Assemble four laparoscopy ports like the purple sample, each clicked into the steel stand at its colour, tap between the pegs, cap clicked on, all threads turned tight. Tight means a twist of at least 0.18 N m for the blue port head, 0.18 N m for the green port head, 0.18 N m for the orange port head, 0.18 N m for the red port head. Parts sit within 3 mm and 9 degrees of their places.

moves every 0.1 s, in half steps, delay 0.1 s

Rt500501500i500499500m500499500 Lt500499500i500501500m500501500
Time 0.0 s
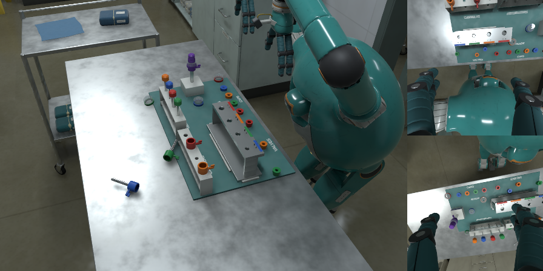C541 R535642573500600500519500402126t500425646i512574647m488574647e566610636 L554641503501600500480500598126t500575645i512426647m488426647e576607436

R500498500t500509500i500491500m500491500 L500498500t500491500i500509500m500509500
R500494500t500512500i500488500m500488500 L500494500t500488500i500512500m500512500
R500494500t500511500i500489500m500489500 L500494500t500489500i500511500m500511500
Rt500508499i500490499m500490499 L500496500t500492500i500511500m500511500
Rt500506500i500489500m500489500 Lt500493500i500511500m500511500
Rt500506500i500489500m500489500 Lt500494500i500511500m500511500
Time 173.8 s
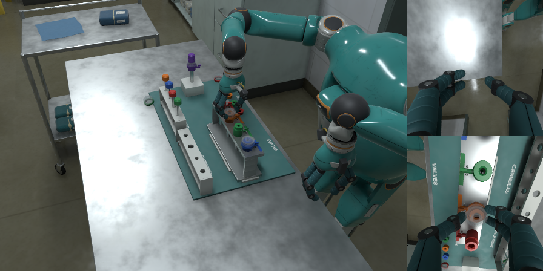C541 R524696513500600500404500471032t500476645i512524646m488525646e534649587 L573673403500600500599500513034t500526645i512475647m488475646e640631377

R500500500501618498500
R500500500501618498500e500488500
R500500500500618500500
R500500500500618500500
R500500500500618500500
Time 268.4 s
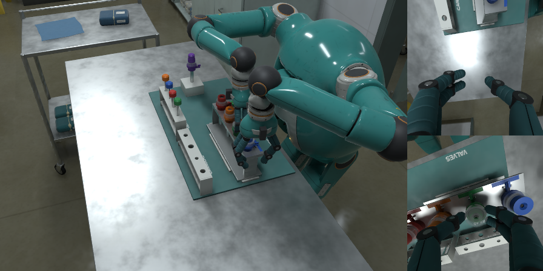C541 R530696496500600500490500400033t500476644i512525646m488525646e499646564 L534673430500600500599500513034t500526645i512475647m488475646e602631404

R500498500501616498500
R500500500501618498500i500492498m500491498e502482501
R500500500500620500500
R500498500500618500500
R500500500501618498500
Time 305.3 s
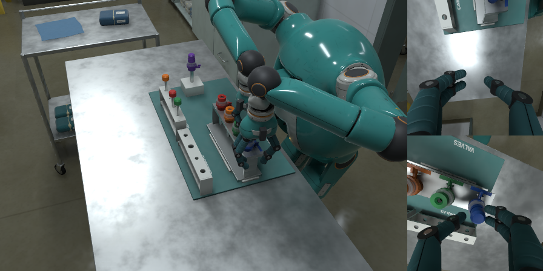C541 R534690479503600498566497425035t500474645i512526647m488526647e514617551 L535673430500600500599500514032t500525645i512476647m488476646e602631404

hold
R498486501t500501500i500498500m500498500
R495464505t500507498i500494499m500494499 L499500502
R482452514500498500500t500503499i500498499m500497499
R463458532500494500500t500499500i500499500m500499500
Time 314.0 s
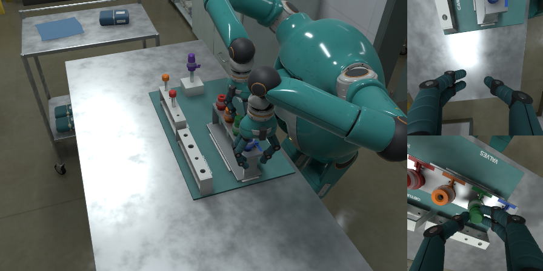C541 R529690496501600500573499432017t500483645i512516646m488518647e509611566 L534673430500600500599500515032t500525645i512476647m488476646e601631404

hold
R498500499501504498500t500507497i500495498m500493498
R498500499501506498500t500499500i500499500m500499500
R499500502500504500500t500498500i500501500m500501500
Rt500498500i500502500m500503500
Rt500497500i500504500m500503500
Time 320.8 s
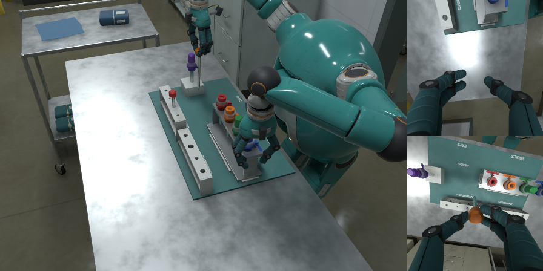C541 R502651535499600500556501417018t500482645i512516646m488516647e513599608 L534673430500600500599500514032t500525645i512476647m488476646e601632404

R550484461501488498500
R534492474
R539498471498492499500
R551500462500488500500
R550506461500490500500
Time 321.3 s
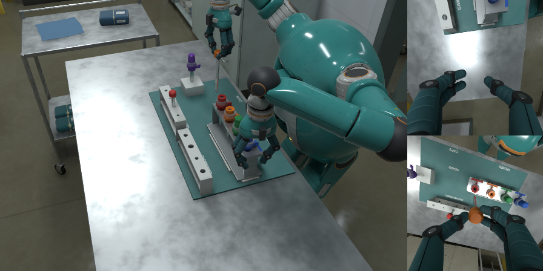C541 R515648525499600500564500423018t500482645i512516646m488516647e515595599 L534673430500600500599500514032t500525645i512476647m488476646e601632404

R537510470498494499500
R519508484499496498500
hold
hold
hold
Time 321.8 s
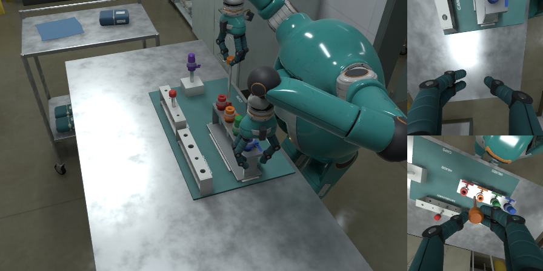C541 R522650520500600500568500426018t500482645i512516646m488516647e515595595 L534673430500600500599500514032t500525645i512476647m488476646e601632404

hold
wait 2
R501506488e503496488
R503512474498500499500e502498478
R504514468499498498500
R503516474
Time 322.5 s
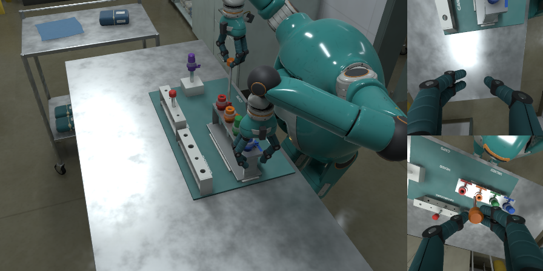C541 R522651516501600499568499426018t500482645i512516646m488516647e515595591 L534673430500600500599500515032t500525645i512476647m488476646e601632403

R502520484498500499500
R501528496
R500520500
hold
hold
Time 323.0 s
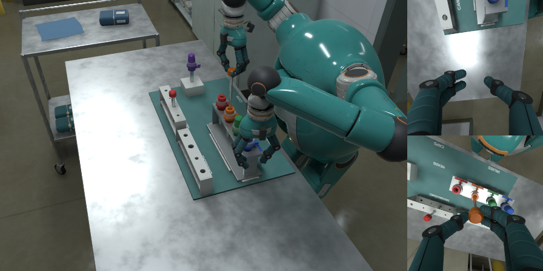C541 R523656514501600498568498427018t500482645i512516646m488516647e514596589 L534673430500600500599500515032t500525645i512476647m488476646e601632404

hold
R500526500
R500554500
R500576500
R500582500
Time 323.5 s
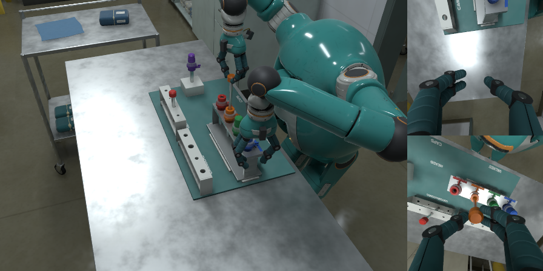C541 R523666514501600498568498427018t500481645i512516646m488516647e511599588 L534673430500600500599500515032t500525645i512476647m488476646e601632404

R500586500
R500584500
R500570500
R500554500
R499538502
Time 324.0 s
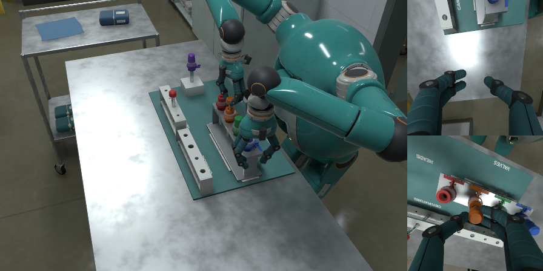C541 R523686513501600498568498427018t500482645i512516646m488516647e507607585 L534673430500600500599500514032t500525645i512476647m488476646e601632404

R499528502
hold
R499504502
hold
hold
R500500500500502500500t500507498i500494498m500494498
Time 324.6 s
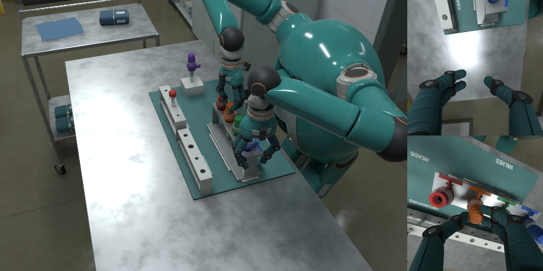C541 R523690514501600498568498427018t500482645i512516646m488516647e506608584 L534673430500600500599500515032t500525645i512476647m488476646e601632403

R500500500500504500500t500499500i500499500m500499500
R499500502500504500500t500499500i500502500m500501500
Rt500498500i500503500m500503500
Rt500497500i500504500m500504500
Rt500493500i500508500m500508500
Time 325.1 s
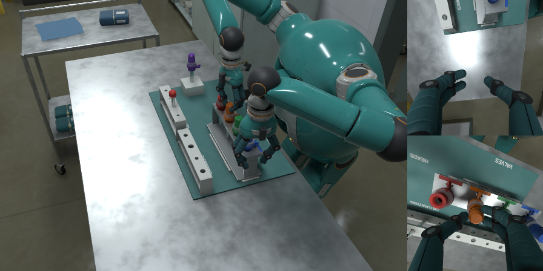C541 R523690514501600498566498425024t500479646i512520647m488520647e506608584 L534673430500600500599500515032t500525645i512476647m488476646e601632404

Rm500508499
Rm500505500
R500496500t500501500i500500499m500500499
R495474503500502500500t500501500i500499500m500498500
R484452506500504500500
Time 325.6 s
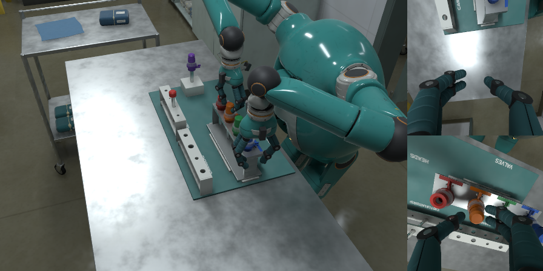C541 R522688514501600498566498425034t500474645i512525646m488526646e506607585 L534673430500600500599500514032t500525645i512476647m488476646e601632404

R464452517500508500500
R447466527502512501500
R450482526502512501500e501496533
R458492520500508500500e500500523
R443498526502512501500e497506528
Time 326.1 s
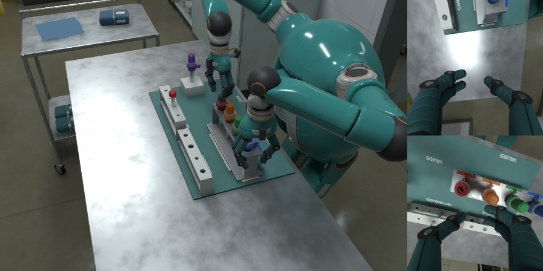C541 R511679519501600498559498420034t500474645i512525647m488525647e507605594 L534673430500600500599500515032t500525645i512476647m488476646e601631404

R421506541502520501500e492516539
R402504551501524502500e495514544
R393508554501524502500
R391506554501524502500
R397506551502524501500
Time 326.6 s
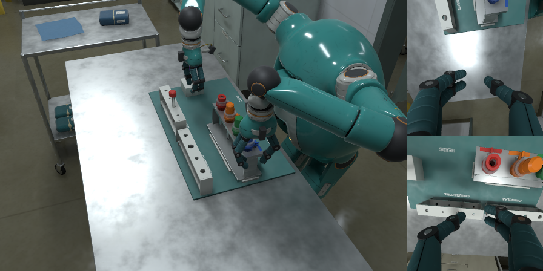C541 R486681532500600499542499409034t500474646i512525647m488525647e505610604 L534673430500600500599500514032t500525645i512476647m488476646e601632404

R421514539502518501500
R452520525501512502500
R479514511
R493504502
R500500500
